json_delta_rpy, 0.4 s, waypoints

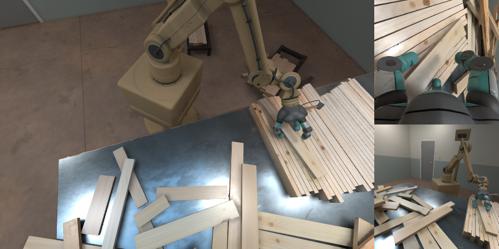R 682 -47 91, 59 -49 -64, -31 -87 38, 75, tips 0 -48 119, 41 24 119, -41 24 119. Camera 407 -494 717, -20 39 -90, 89 46 1

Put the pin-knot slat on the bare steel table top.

{"arm": {"position": {"x": 0.3, "y": 0.1, "z": -5.4}, "rotation": {"roll": 0.1, "pitch": 0.1, "yaw": 0.0}, "grip": 0.55, "thumb": {"thumb_x": 0.0, "thumb_y": 1.0, "thumb_z": 0.0}, "index": {"index_x": -1.0, "index_y": -1.0, "index_z": 0.0}, "middle": {"middle_x": 1.0, "middle_y": -1.0, "middle_z": 0.0}}}
